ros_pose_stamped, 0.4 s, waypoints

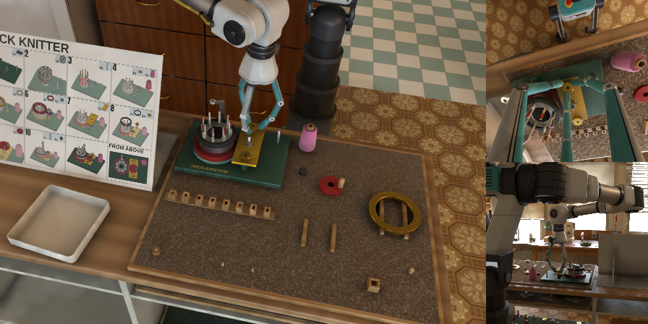R 425 -130 872, 1 -2 -100, 68 73 -1, 20, tips 0 -16 199, 16 7 199, -14 8 199. Base. Camera 1214 7 1583, -68 -13 -72, -23 97 4
pose: {position: {x: 0.4251, y: -0.1303, z: 0.8720}, orientation: {x: 0.365, y: 0.931, z: -0.008, w: 0.009}}
gripper: {position: 0.0203}
thumb: {thumb_x: 0.0000, thumb_y: -0.0162, thumb_z: 0.1990}
index: {index_x: 0.0156, index_y: 0.0072, index_z: 0.1992}
middle: {middle_x: -0.0143, middle_y: 0.0078, middle_z: 0.1991}
base: {forward: 0.0000, left: 0.0000, turn_left: 0.000}

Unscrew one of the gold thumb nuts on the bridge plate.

pose: {position: {x: 0.4239, y: -0.1289, z: 0.8765}, orientation: {x: 0.639, y: 0.769, z: -0.006, w: 0.010}}
gripper: {position: 0.0257}
thumb: {thumb_x: 0.0000, thumb_y: -0.0191, thumb_z: 0.1992}
index: {index_x: 0.0180, index_y: 0.0087, index_z: 0.1993}
middle: {middle_x: -0.0175, middle_y: 0.0092, middle_z: 0.1993}
base: {forward: 0.0000, left: 0.0001, turn_left: 0.000}
